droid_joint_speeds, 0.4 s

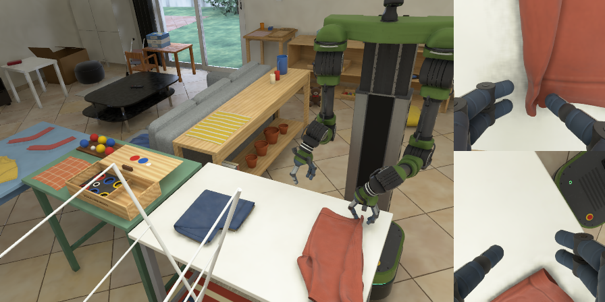R joints -11 -10 135 -25 -92 -147, 411 -204 902, 0 1 -100, -86 50 0, 55, tips 0 -37 145, 12 36 147, -12 36 147. L joints -11 1 109 -141 96 -67, 457 80 819, 0 0 -100, 7 -100 0, 34, tips 0 26 145, 12 -25 147, -12 -25 147. Torso joints 597. Base. Camera 1616 261 1852, -69 -50 -52, -54 84 -9

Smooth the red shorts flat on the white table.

[0.00, 0.00, 0.00, 0.00, 0.00, 0.00, 0.56, 0.000, 0.000, 0.000, 0.000, 0.000, 0.000, 0.000, 0.000, 0.000, 0.00, 0.00, -0.01, 0.00, -0.01, 0.00, 0.74, 0.000, 0.000, 0.000, 0.000, 0.000, 0.000, 0.000, 0.000, 0.000, 0.000, 0.000, 0.000, 0.000]
